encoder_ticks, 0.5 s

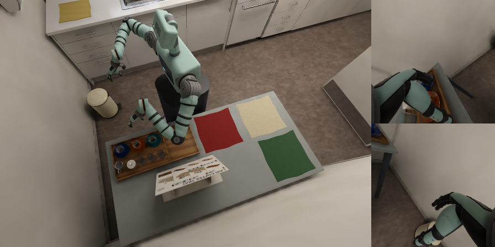R joints 31 82 -37 133 73 -80 86, 404 -294 1003, -5 1 -100, 100 0 -5, 72, tips 13 -3 105, 18 81 105, 3 82 106. L joints 39 41 -42 131 70 -126 109, 412 133 991, 0 0 -100, -100 0 0, 80, tips 13 6 104, 18 -85 105, 3 -86 105. Torso joints 320. Base. Camera 334 723 2066, -18 -35 -92, -87 49 -2
2405,2986,1629,3556,2876,1133,3024,72,13,-3,105,18,81,105,3,82,106,2492,2519,1570,3534,2844,618,3290,80,13,6,104,18,-85,105,3,-86,105,320,0,0,2048

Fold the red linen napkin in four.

2404,2988,1630,3557,2875,1135,3025,72,13,-3,105,18,81,105,3,82,106,2492,2519,1570,3536,2845,616,3292,80,13,7,104,18,-85,105,3,-86,105,320,-30,1,2167
